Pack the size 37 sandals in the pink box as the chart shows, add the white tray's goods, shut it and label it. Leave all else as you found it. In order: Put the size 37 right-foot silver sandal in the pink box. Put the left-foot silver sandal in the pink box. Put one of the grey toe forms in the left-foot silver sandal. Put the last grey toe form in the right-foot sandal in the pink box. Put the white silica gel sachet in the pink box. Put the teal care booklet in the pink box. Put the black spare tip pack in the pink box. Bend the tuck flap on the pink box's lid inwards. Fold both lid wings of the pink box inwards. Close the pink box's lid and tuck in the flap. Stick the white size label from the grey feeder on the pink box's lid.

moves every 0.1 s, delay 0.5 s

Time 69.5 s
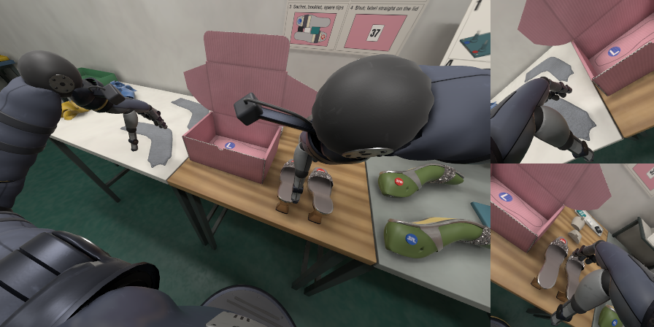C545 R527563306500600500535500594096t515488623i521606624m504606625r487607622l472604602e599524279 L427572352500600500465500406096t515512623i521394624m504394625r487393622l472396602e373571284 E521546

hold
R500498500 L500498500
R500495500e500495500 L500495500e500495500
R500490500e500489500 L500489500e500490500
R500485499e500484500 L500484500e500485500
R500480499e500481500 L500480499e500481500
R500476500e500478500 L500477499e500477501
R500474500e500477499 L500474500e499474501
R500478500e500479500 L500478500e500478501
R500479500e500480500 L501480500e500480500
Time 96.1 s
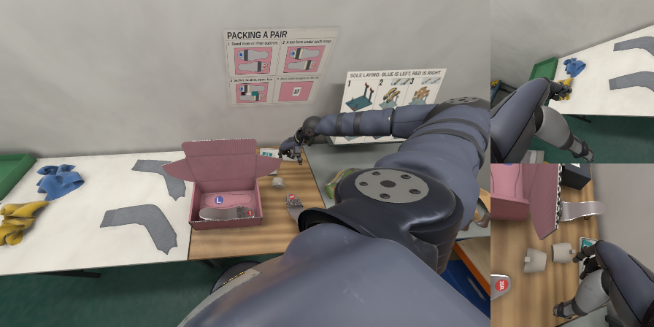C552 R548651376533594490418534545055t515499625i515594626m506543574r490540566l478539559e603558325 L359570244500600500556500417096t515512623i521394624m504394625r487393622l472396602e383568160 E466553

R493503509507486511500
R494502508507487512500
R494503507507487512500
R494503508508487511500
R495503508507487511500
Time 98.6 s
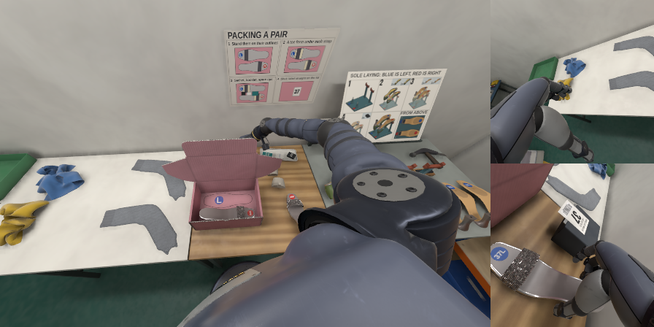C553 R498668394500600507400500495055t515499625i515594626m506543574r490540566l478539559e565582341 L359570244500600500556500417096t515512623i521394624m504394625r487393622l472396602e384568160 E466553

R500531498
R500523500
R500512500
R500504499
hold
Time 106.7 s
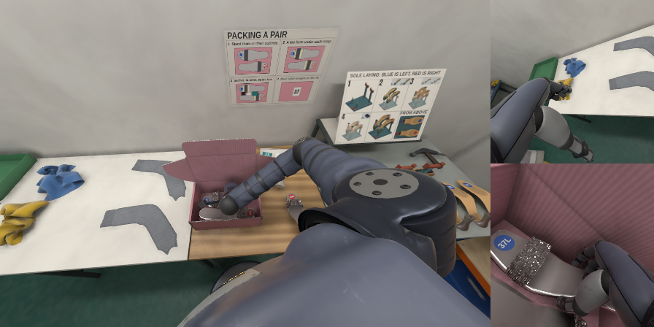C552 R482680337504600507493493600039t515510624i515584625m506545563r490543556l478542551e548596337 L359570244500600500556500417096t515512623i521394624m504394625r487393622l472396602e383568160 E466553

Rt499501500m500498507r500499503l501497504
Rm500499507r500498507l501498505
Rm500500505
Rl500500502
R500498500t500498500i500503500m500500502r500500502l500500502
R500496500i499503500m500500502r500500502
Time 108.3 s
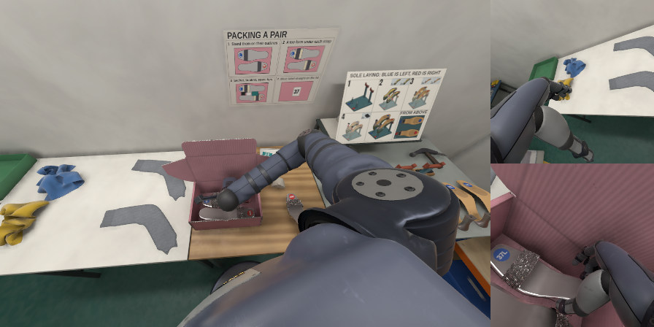C552 R483660335504600507492494600043t515507624i515586625m506543574r490540566l478540559e551589341 L359570244500600500556500417096t515512623i521394624m504394625r487393622l472396602e383568160 E466553

R550483496488487499500t500499500i500501500m500500501r500500501l500500501e567460476
R549484497489487498500i500501500l500500501
R549485500491488499500t500498500i500502500
R550486504493489499500i500499500
R550489509495489499500t500503500i500497500
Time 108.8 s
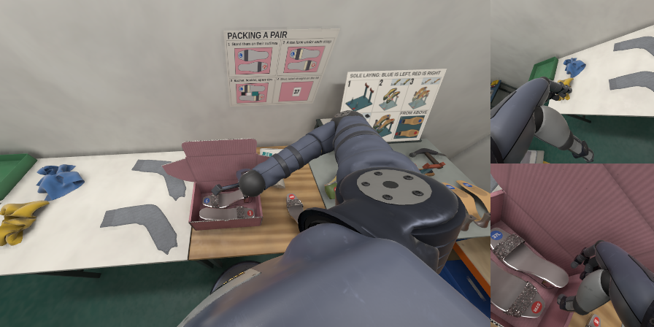C553 R503645330506599491475510596033t515514624i515580625m506544574r491540566l479539559e578572339 L358570244500600500556500417096t515512623i521394624m504394625r487393622l472396602e383569160 E466553

R550491514498489500500t500511499i500489499m500500498r500500498l500500498
R548494520500488500500t500502500i500498500m500501500r500500499l501500500
R546496524502488500500t500509499i500491499m500500499r500500498l500500499
R539501527503486501500t500498501i500502501m500500501r500500501l500500501
R529505530504484501500t500502500i500497500e504492489
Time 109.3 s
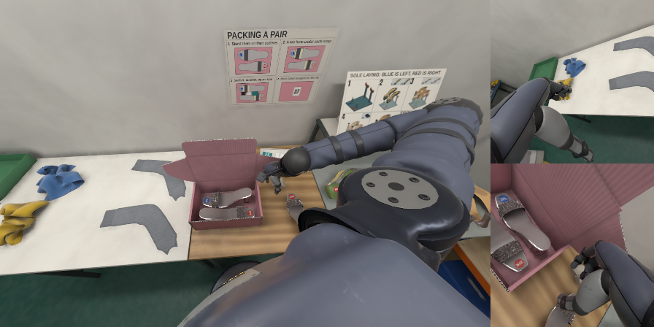C552 R533637332512597478453525584030t515516624i515578625m506543574r490540566l479539560e610552316 L358569244500600500556500417096t515512623i521394624m504394625r487393622l472396602e383568160 E466553

R517509530503482502500t500497501i500503501
R504512528502482502500
R494515526501482502500t500499500i500501500
R488516524501481502500
R486517523501481502500t500501500
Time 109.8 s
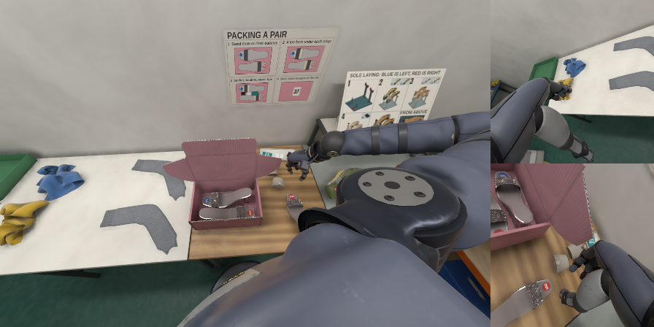C552 R554637346516598486432521570022t515522624i515572625m506543574r490540566l479539559e619541299 L359569244500600500556500417096t515512623i521394624m504394625r487393622l472396602e383568160 E466553

R485516523501482502500
R486516523501482502500t500503500i500497500
R486517523501482502500t500507499i500493499m500500498r500500498l500500498
R485517523500482502500t500502500i500498500m500500501r499500500l501500500
R485517524500481502500t499499500i499501500m500500501r500500501l500500501
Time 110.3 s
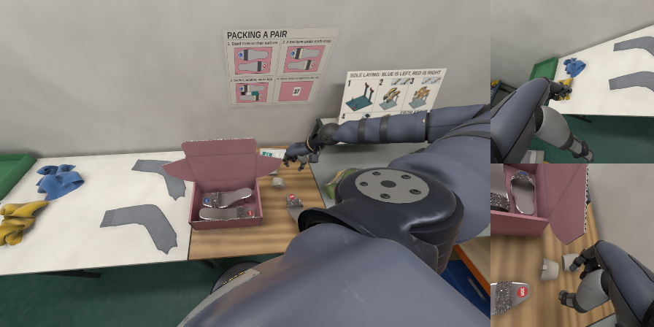C553 R550644359515599493413517546023t515521624i516573625m506543574r490540566l479539560e614547311 L359569244500600500556500417096t515512623i521394624m504394625r487393622l472396602e383568160 E466553

R486517527501482504500r500500501l500500501
R486518533501484506500t500498500
R488523534501487507500
R492530530501493508500e466531518
R497527521501497506500e473525512
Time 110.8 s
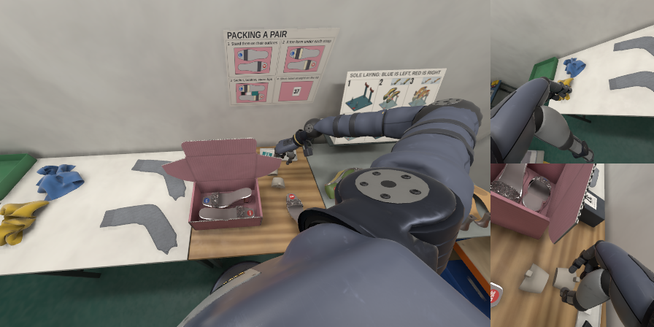C552 R542654372513599497402513514018t515524624i515570625m506543574r490540566l479539559e603558325 L359569244500600500556500417096t515512623i521394624m504394625r487393622l472396602e383568160 E466553

R499513510
hold
hold
hold
R501511501500501500500
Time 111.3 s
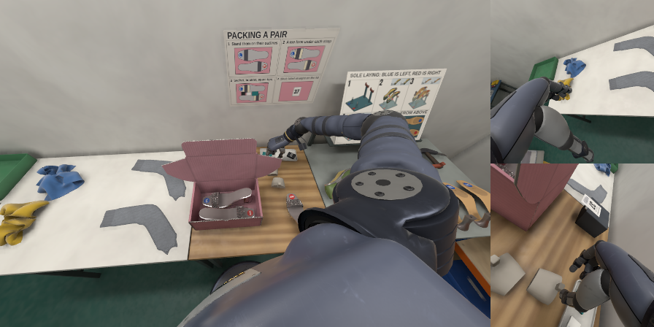C553 R536668388500600499400500495020t515522624i515571625m506543574r490540566l479539560e586573334 L359570244500600500556500417096t515512623i521394624m504394625r487393622l472396602e383568159 E466553

R501522502
R500522501500501500500
R500515500
R500508499
hold
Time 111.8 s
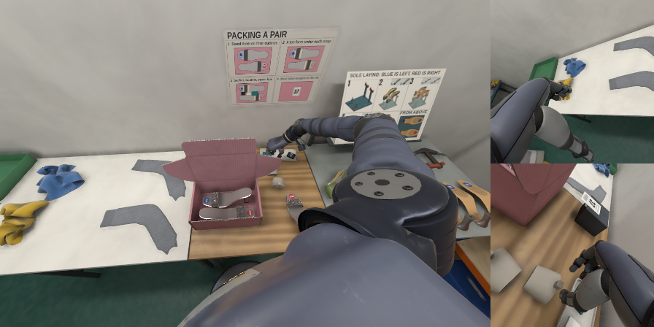C552 R536669389500600500400500495020t515522624i515571625m506543574r490540566l479539560e585575335 L359569244500600500556500417096t515512623i521394624m504394625r487393622l472396602e383568160 E466553

hold
Rt500504500i500496500
Rt500505500i500495500
Ri500495500
Rt500504500i500495500
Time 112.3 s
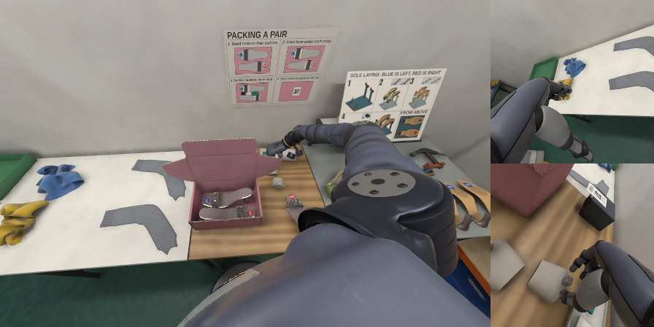C552 R536676389500600500400500496020t515522624i515571625m506543574r490540566l479539560e581580335 L359569244500600500556500417096t515512623i521394624m504394625r487393622l472396602e383568160 E466553

Rt500503500i500495500
Rt500503500i501495500
Rt500504500i501495500
Ri501495500
Rt499504500i500495500
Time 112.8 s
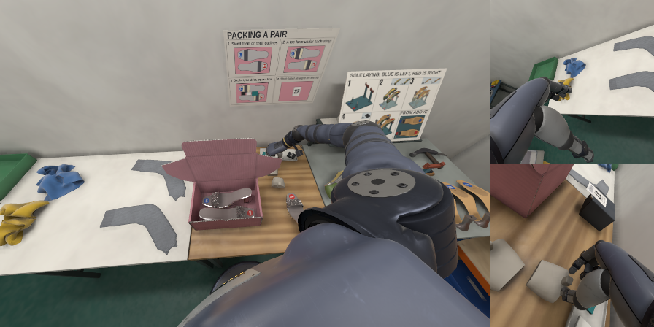C553 R536676389500600500400500496013t515527624i515566625m506543574r490540566l479539560e581580335 L359570244500600500556500417096t515512623i521394624m504394625r487393622l472396602e383568160 E466553

Rt499504500i500495500
Rt500501500i500497499
Rt501506498i501493497m500500498r500500498l500500499
Rt502511496i502489495m500500497r500500497l501500497
Rt502513496i502488496m500500497r500500497
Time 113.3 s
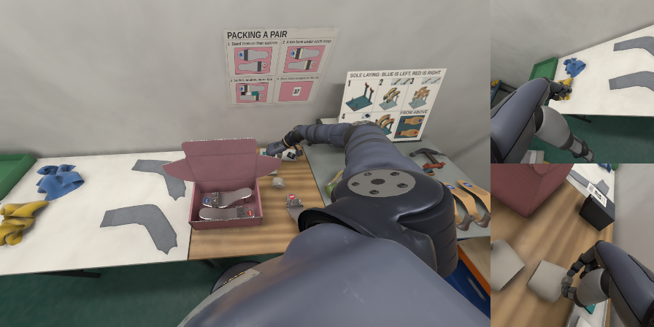C552 R536676389500600500400500496004t515532624i516559626m506543574r490540566l479539560e581580335 L359570244500600500556500417096t515512623i521394624m504394625r487393622l472396602e383568160 E466553

Rt501513496m500500497r500500497l501501497
Rm500500497r500500497
Rm500500497r500500497l500500498
Rm500500497r500500497l500500498
R500500501
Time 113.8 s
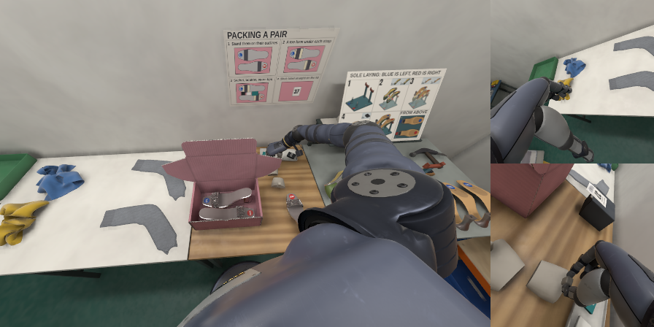C553 R536676389500600500400500496003t515533624i516557625m506544572r490540564l479539557e581580335 L359570244500600500556500417096t515512623i521394624m504394625r487393622l472396602e383568160 E466553

Rm500500497r500501497l500501498
hold
R500500500m500500497l500501498
hold
R501494500m500501498r500501499
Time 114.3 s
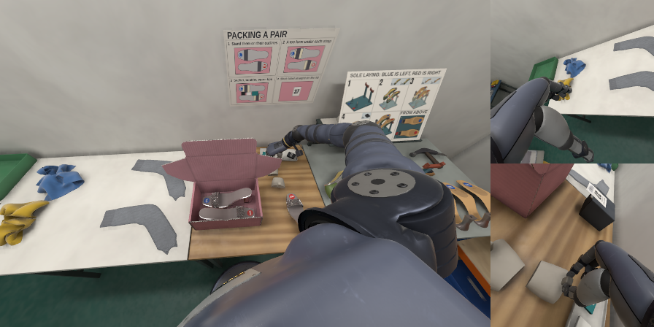C552 R536676389500600500400500496003t515533624i516557625m507544567r490540559l479540554e581580335 L359570244500600500556500417096t515512623i521394624m504394625r487393622l472396602e383568160 E466553

R504483499
R512473499
R521467498t502512496m500500499r499501499l500501499
R520472497
R510486498
hold
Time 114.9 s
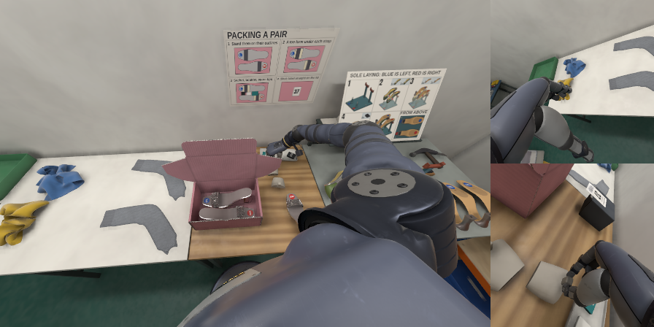C553 R536674389500600500400500496003t515533624i516557625m507545564r490541557l478541552e584577335 L359570244500600500556500417096t515512623i521394624m504394625r487393622l472396602e383568160 E466553

R499501501
hold
R506496491499502497500
R518487475497507491500
R524481465496511488500
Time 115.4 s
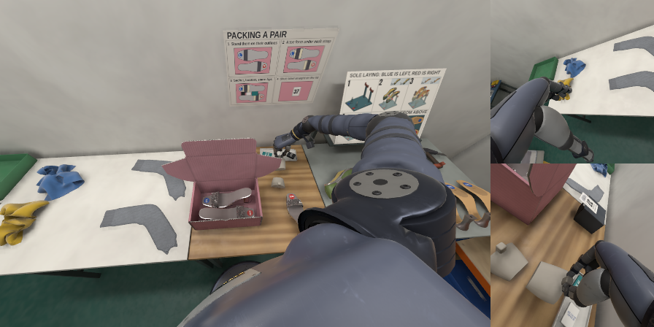C552 R543662388500600501400500496003t515533624i516557625m507545563r490542556l478542551e591570332 L358569244500600500556500417096t515512623i521394624m504394625r487393622l472396602e383568160 E466553

R520480462496513489500
R513481463496515491500
R507483467496517493500
R502485469496517495500
R500486470496518497500
